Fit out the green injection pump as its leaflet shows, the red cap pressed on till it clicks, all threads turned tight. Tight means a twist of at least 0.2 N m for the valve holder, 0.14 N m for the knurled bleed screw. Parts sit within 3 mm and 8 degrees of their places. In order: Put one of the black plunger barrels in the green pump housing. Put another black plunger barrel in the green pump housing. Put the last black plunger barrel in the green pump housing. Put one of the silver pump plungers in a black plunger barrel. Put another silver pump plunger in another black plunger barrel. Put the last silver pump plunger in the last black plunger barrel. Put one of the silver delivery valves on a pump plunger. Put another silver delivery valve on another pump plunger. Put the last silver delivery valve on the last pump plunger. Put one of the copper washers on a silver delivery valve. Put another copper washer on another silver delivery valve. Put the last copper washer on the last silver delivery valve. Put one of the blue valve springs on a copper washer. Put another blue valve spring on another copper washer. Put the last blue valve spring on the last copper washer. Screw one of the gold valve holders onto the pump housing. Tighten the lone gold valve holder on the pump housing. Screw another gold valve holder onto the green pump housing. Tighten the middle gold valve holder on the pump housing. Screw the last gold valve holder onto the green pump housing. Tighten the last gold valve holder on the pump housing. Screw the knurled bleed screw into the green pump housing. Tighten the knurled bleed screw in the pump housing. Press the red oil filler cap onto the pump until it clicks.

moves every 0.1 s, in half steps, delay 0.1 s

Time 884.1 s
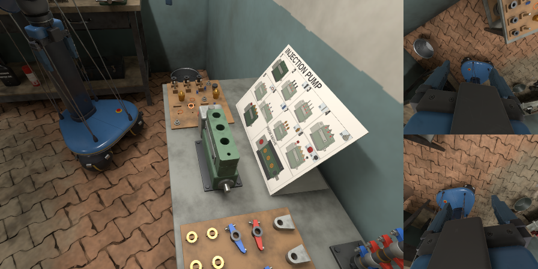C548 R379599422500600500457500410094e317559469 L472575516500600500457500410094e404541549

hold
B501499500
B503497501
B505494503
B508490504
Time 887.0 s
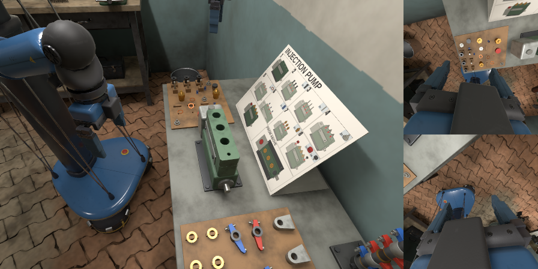C548 R453600329500600500483500402094e378559361 L518575444500600500483500402094e442541460

B533461516
B532463515
R498498501 B531465514
B529466514
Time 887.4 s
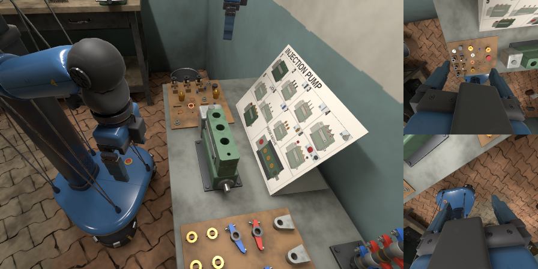C548 R466600317500600500487500401094e393559343 L527575434500600500487500401094e452541445

B527468513
B525471512
B523474511
B521476510
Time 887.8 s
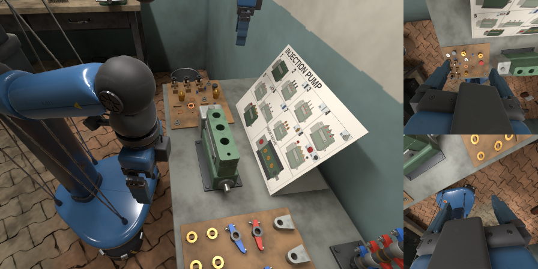C548 R480600305500600500491500400094e404559329 L536575425500600500491500400094e459541434

B518478508
B516481507
B513485506
B511488505
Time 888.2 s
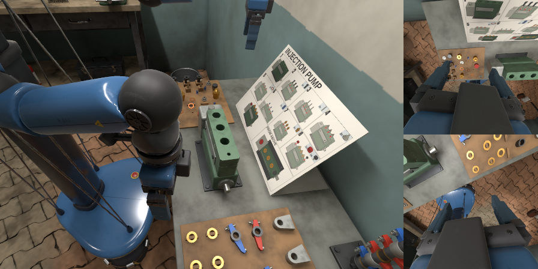C548 R487600299500600500493500400094e412559321 L541575420500600500493500400094e465541427

B508490504
B505493503
B502497502
hold
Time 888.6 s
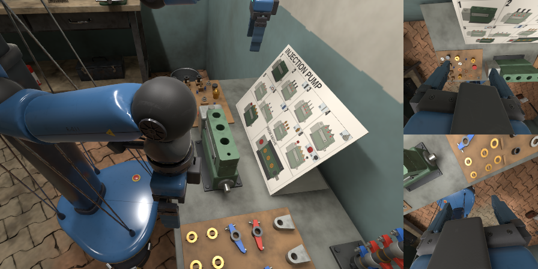C548 R490600297500600500494500400094e415559318 L542575418500600500494500400094e467541424

hold
hold
hold
hold
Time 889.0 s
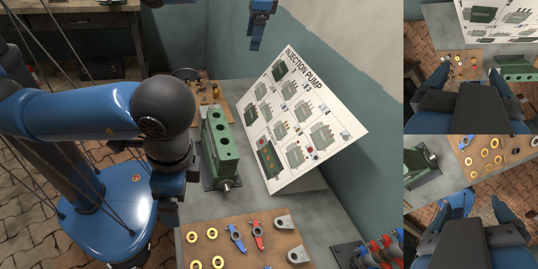C548 R490599298500600500494500400094e415559318 L542575419500600500494500400094e467541424

R499500496500502500500 L500502500500500500460
R486498490500508500500 L490508507500498494460
R472494484500516500500 L476516518498496488460
R456492474500524500500 L458530532500496492500
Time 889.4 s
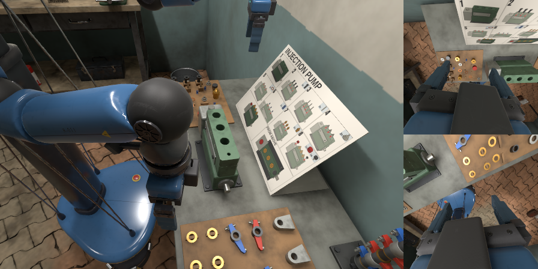C548 R486599295500600500485500401094e413559318 L539577421505600500496500400085e462544425

R447490466500530500500 L444542543499494498460
R445490465500534500500 L435550548501492502460
R446492462500534500500 L432552551501492504473
R446492462498534501500 L432554551500492506500
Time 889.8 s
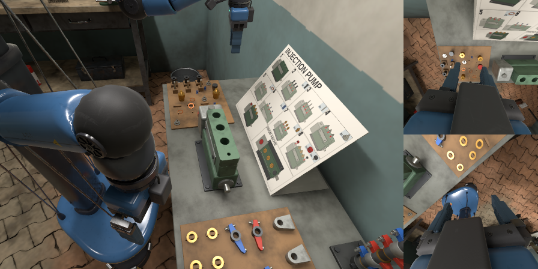C548 R475597288500600501464501407094e406559320 L526587430504600500500500400036e448552429

R449492464498532501500 L432554551500492506500
R457494471500526500500 L430552551500492506500
R469496481501518502500 L430552551501492504500
R484496488499510503500 L432554551501492502500
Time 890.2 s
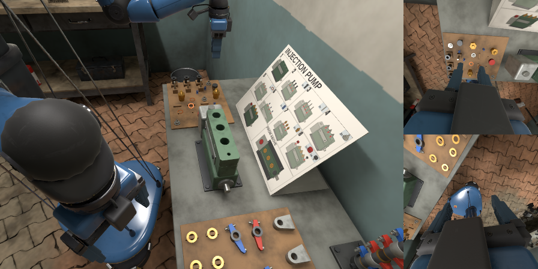C548 R466596281500600501446501416094e402559323 L511599442500600500506500400036e434557431

L432554551501490502500
R500500500500500500500 L432554551500490500500
L434552550502492499500
L435550548502494499500
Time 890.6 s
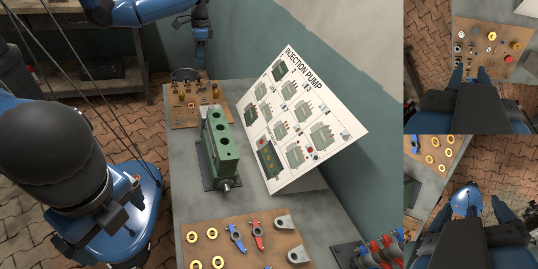C548 R466596281500600500445500417094e402559323 L496611453500600500513500401036e420559431

L442544543500494500500
L455534531500494500500
L471522520
L487510511503498501500
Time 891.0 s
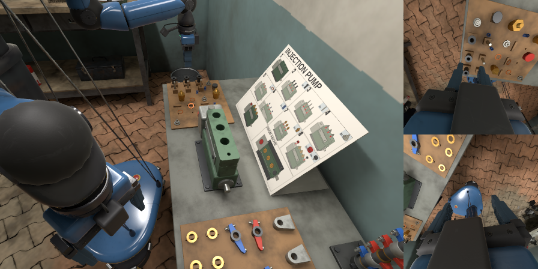C548 R466596281500600500445500417094e402559323 L486619460501600499517499401036e413559429

hold
hold
hold
R500500500 L500500500
R500510500e500510500 L500510500e500510500
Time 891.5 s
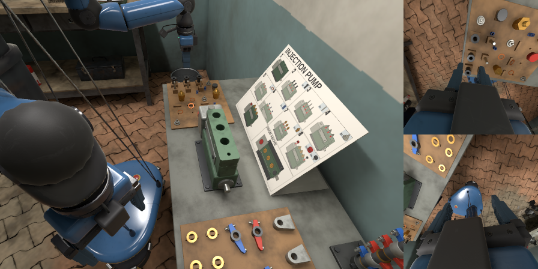C548 R466596281500600500445500417094e402559323 L486619460500600500518500402036e413559429

R500526500e500526500 L500526500e500526500
R500536500e500538500 L500536500e500538500
R500536500e500540500 L500536500e500540500
R500528500e500532500 L500528500e500532500
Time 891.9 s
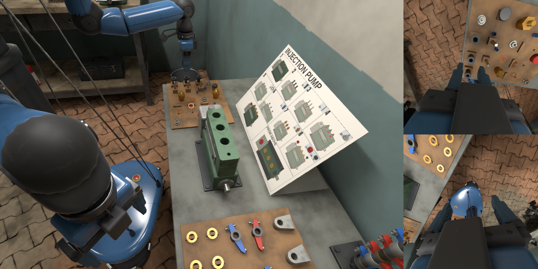C548 R466602281500600500445500417094e402566323 L486625460500600500518500402036e413566429

hold
L500502500
hold
hold
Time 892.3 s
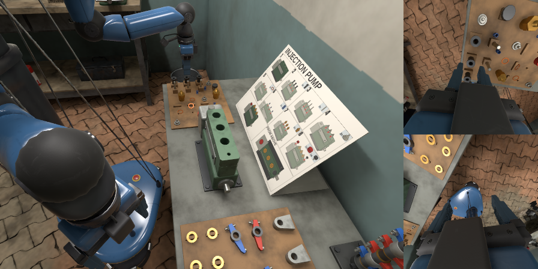C548 R466604281500600500445500417094e402568323 L486628460500600500518500402036e413568429

hold
E502500
E519504
E549511
E582519
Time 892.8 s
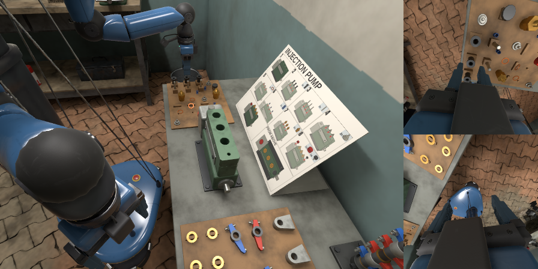C548 R466604281500600500445500417094e402568323 L486628460500600500518500402036e413568429

E605524
E611525
E598522
E567515
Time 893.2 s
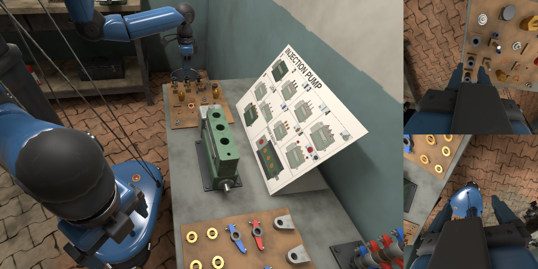C548 R466604281500600500445500417094e402568323 L486628460500600500518500402036e413568429

hold
hold
hold
hold
